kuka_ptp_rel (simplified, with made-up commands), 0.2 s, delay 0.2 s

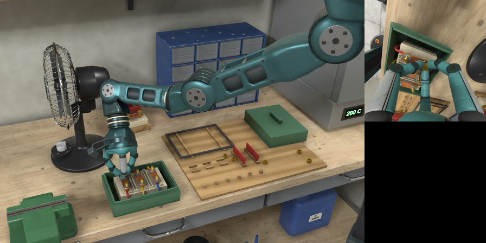R joints -13 50 34 33 -108 56, 554 166 74, 1 0 -100, 77 -64 0, 10, tips 0 -13 151, 12 7 151, -12 7 152. Torso joints 824. Base. Camera -112 836 833, 48 -70 -53, -82 -57 2

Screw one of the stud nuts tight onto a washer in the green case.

PTP_REL {A1 1.03, A2 -6.27, A3 12.32, A4 4.98, A5 6.36, A6 19.49}
GRIP(0.0)
SET_thumb({thumb_x 0.0, thumb_y -1.9, thumb_z 1.3})
SET_index({index_x 1.8, index_y 1.6, index_z 1.2})
SET_middle({middle_x -1.8, middle_y 0.9, middle_z 1.2})
